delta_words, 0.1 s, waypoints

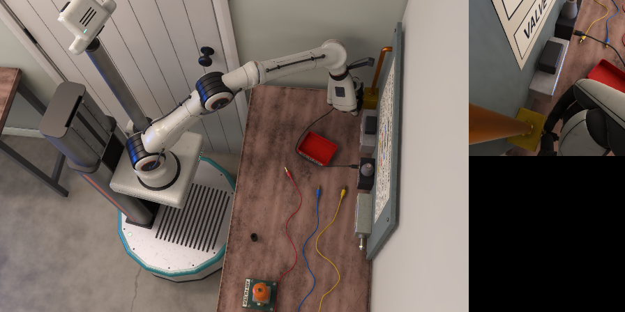R 282 1660 916, 47 80 38, -15 50 -85, 0, tips 23 52 154, 26 79 157, 9 65 89, -15 61 79, -31 60 72. Base. Camera 1739, -11 92 39, 99 11 0

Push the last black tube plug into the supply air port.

R left 6 down 1 away 1 tipaway 0 open 1t503518491i504481489m500499500r500500500l500500499 B500501500
